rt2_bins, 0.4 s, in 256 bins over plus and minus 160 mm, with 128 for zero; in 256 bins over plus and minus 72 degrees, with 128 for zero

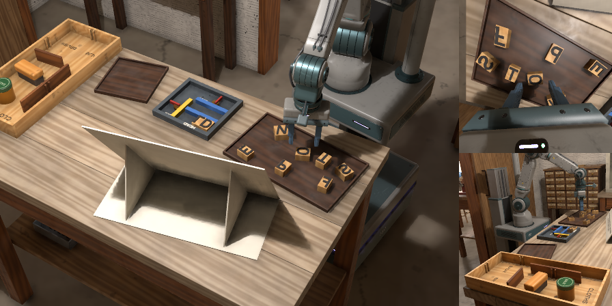R 486 126 68, 0 0 -100, 52 -85 0, 54. Camera 1511 743 1224, -54 -45 -71, -63 77 -2

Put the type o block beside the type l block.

0 128 128 110 128 128 127 130
